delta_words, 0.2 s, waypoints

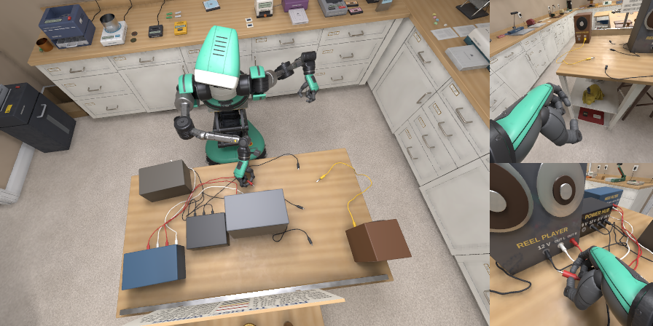R -29 1057 380, 42 82 -38, -69 2 -72, 0, tips 18 35 106, 19 56 108, 6 44 69, -10 40 61, -21 40 56. L 280 987 850, -36 88 -31, -65 0 76, 17, tips 17 -24 106, 17 -70 108, 6 -43 75, -10 -40 66, -21 -39 60. Base. Camera 1110, -5 90 43, 100 5 0

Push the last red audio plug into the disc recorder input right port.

R left 31 up 49 away 2 tipnear 6 ccw 2 tipright 6t502518489i504482488m500500497r500500498l500500498 L right 0 tipaway 0 close 1t500500500i500500500m500500500r500500500l499500500 B500500500
